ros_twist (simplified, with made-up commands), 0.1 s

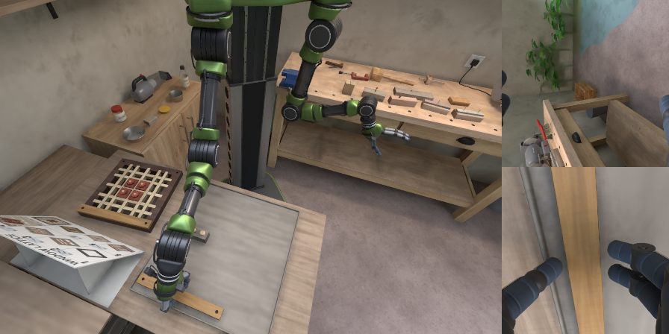R 663 -524 39, -1 1 -100, -76 65 2, 39, tips 0 -29 146, 12 27 147, -12 27 147. L 402 521 148, 66 62 -42, -31 -28 -91, 126, tips 0 75 145, 12 -74 147, -12 -74 147. Base. Camera 915 -400 882, -61 25 -75, 34 94 4

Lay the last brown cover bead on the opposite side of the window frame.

right_twist: {linear: {x: -0.003, y: -0.002, z: -0.032}, angular: {x: 0.00, y: 0.00, z: 0.00}}
right_gripper: {position: 0.039}
right_thumb: {thumb_x: 0.000, thumb_y: 0.000, thumb_z: 0.000}
right_index: {index_x: 0.000, index_y: 0.000, index_z: 0.000}
right_middle: {middle_x: 0.000, middle_y: 0.000, middle_z: 0.000}
left_twist: {linear: {x: 0.000, y: 0.000, z: 0.000}, angular: {x: 0.00, y: 0.00, z: 0.00}}
left_gripper: {position: 0.126}
left_thumb: {thumb_x: 0.000, thumb_y: 0.000, thumb_z: 0.000}
left_index: {index_x: 0.000, index_y: 0.000, index_z: 0.000}
left_middle: {middle_x: 0.000, middle_y: 0.000, middle_z: 0.000}
cmd_vel: {linear: {x: 0.000, y: 0.000}, angular: {z: 0.00}}
